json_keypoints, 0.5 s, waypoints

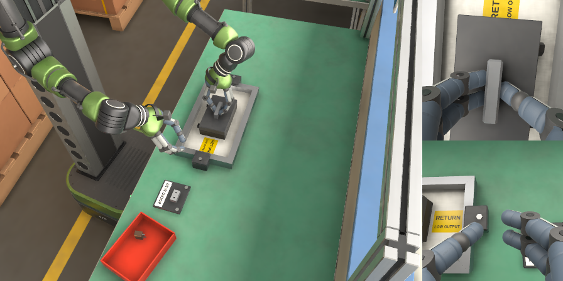R 549 -204 152, 63 13 -76, 21 -98 0, 18, tips 0 -18 145, 12 17 147, -12 17 147. L 566 27 73, 10 -29 -95, -99 -13 -7, 8, tips 0 13 145, 12 -12 146, -12 -12 145. Camera 986 -782 1114, -30 52 -80, 90 44 -5
{"right": {"points": [473.6, -220.0, 243.4, 545.4, -185.6, 151.6, 553.3, -223.3, 151.7], "thumb": [0.0, -18.3, 145.4], "index": [11.5, 17.4, 146.6], "middle": [-11.5, 17.2, 146.7]}, "left": {"points": [553.3, 61.5, 187.8, 551.7, 25.3, 72.5, 579.4, 29.1, 74.4], "thumb": [0.0, 13.1, 144.9], "index": [11.5, -12.1, 145.5], "middle": [-11.5, -11.8, 145.2]}}

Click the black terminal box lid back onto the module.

{"right": {"points": [474.1, -220.0, 243.5, 545.7, -185.4, 151.5, 553.7, -223.4, 151.7], "thumb": [0.0, -17.9, 145.6], "index": [11.5, 16.6, 146.8], "middle": [-11.5, 16.9, 146.7]}, "left": {"points": [550.5, 61.6, 171.8, 552.3, 26.4, 56.6, 572.1, 29.1, 57.8], "thumb": [0.0, -9.9, 133.0], "index": [11.5, 5.3, 138.1], "middle": [-11.5, 5.2, 138.2]}}
